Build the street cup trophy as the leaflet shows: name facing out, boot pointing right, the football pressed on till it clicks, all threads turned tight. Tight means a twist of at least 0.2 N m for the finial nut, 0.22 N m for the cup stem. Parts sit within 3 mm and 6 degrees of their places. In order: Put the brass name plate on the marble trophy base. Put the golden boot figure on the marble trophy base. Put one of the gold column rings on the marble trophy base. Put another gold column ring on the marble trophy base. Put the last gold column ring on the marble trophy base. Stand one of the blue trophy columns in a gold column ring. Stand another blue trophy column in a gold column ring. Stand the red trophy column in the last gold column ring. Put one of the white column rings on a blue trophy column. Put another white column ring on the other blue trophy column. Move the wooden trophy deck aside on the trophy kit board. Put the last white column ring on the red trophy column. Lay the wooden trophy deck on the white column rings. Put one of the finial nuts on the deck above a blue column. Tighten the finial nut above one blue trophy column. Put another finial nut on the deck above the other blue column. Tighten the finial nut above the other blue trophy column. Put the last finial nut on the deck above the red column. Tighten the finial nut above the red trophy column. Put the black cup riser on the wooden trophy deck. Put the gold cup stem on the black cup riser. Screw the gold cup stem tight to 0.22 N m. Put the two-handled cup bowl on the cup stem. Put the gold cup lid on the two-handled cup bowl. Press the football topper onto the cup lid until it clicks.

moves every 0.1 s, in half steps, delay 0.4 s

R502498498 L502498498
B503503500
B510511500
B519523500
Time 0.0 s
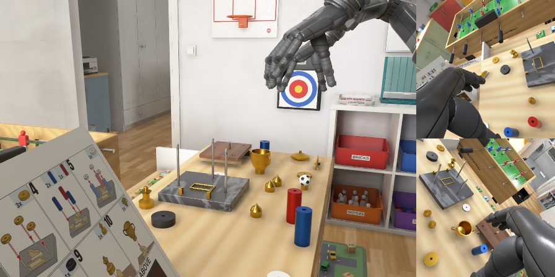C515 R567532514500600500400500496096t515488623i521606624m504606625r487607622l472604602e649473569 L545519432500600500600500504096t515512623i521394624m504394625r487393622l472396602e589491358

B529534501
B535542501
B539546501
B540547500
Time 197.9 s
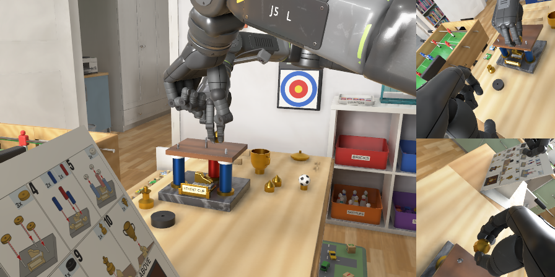C515 R500551462500600500477500403017t515531624i524562625m506563625r490542556l478542551e571507522 L501532395512599508553500415027t516483607i516424608m506456574r490460566l479461560e558507317

R463520527
R485518513502498502500
hold
hold
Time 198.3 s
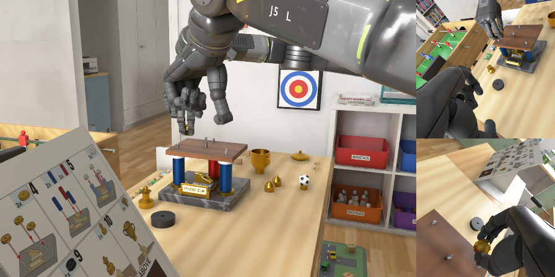C515 R486552472500600499485500401017t515531624i524562625m507563625r490543556l478542551e560509510 L501532395512599508553500415027t516483607i516424608m506456574r490460566l479461560e558507317

hold
hold
R500508498
R500516498
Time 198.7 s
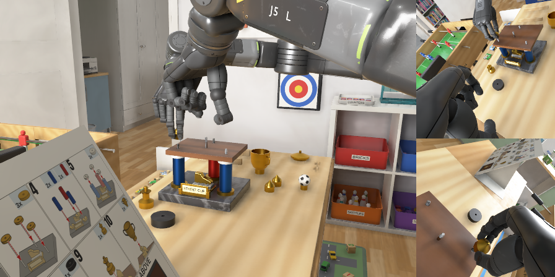C515 R483555474500600500487500401017t515531624i524562625m507564625r490543556l478542551e559511508 L501532395512599508553500415027t516483607i516424608m506456574r490460566l479461560e558507317

R503516497
R502508498
R502504498
R502504498
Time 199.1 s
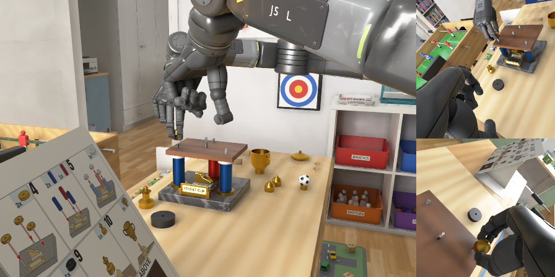C515 R482557474500600500486500401017t515531624i524562625m507564625r490543556l478542551e558512508 L501532395512599508553500415027t516483607i516424608m506456574r490460566l479461560e558507317

R503504497
R502504498
hold
R502498498
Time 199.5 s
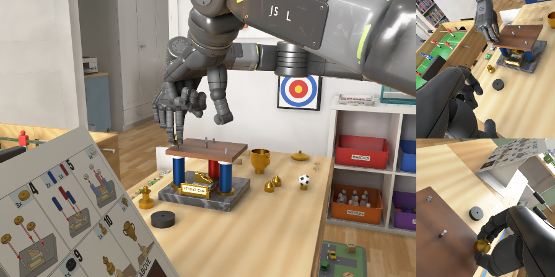C515 R482558474500600500486500401017t515531624i524562625m507563625r490543556l478542551e558512508 L501532395512599508553500415027t516483607i516424608m506456574r490460566l479461560e558507317

hold
hold
R502500498
R502504498
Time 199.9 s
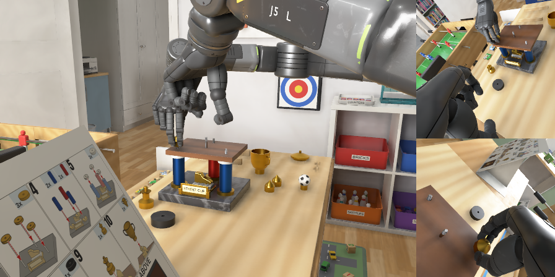C515 R482559474500600500486500401017t515531624i524562625m507564625r490543556l478542551e559513508 L501532395512599508553500415027t516483607i516424608m506456574r490460566l479461560e558507317

R502504498
R502502498500506500500
R502500498502540500500e527490537
R502498498502578500500
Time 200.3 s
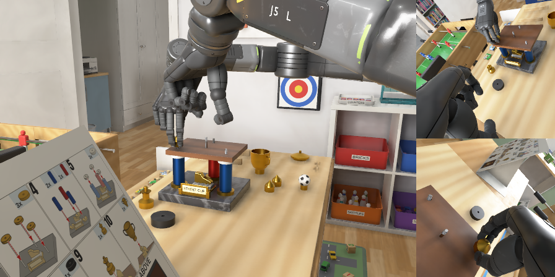C515 R482560474500600500486500401017t515531624i524562625m507564625r490543556l478542551e559513508 L501532395512599508553500415027t516483607i516424608m506456574r490460566l479461560e558507317

R502498498500598500500
R502498498498598502500e548460550
R502498498500590502500
R503498497500586500500
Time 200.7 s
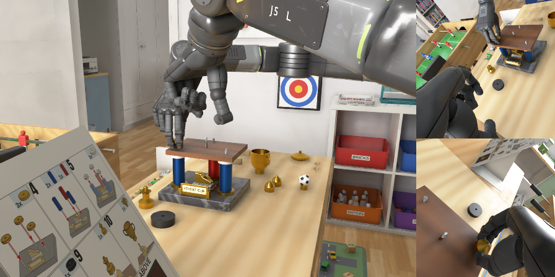C515 R483560474500600501463501407017t515531624i524562625m507563624r490543556l478542551e564512515 L501532395512599508553500415027t516483607i516424608m506456574r490460566l479461560e558507317

R501498496500584500500t503519494m499491497
R501498496500584500500
R503498497500584500500e491476484
R503498497500586500500
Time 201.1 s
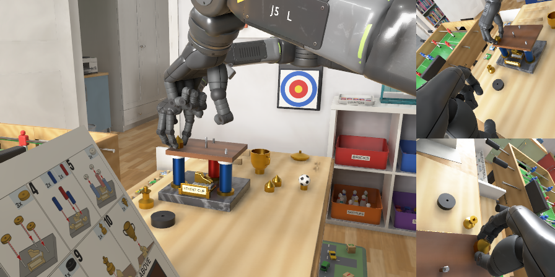C515 R483560474500600501416500445017t515531624i524561625m507563624r490543556l478542551e572504522 L501532395512599508553500415027t516483607i516424608m506456574r490460566l479461560e558507317

R501498496500596500500
R501498496500606500500
R501498496500614500500e443482424
R500498498500616500500
